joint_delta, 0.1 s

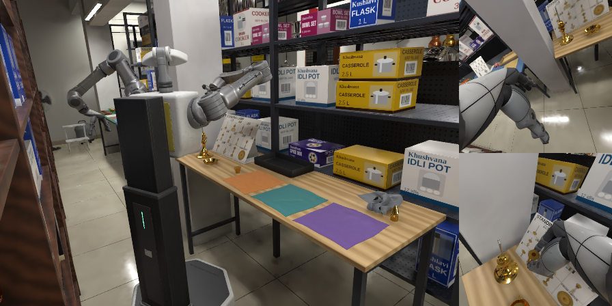R joints 106 34 -84 89 -104 53 -88, 615 158 320, -4 41 -91, 100 9 -1, 7, tips 16 33 134, 17 64 135, 7 49 67, -11 46 60. L joints 136 75 94 102 -105 -84 -147, 100 652 269, 0 0 -100, -100 0 0, 104, tips 9 10 133, 25 -112 135, 7 -113 135, -11 -113 131. Torso joints 729. Base. Camera -915 -985 597, 79 54 -28, 55 -83 -6

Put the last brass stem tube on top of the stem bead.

R501443511430514490460493t500517494i503483494m500499501r500499501 B500500500
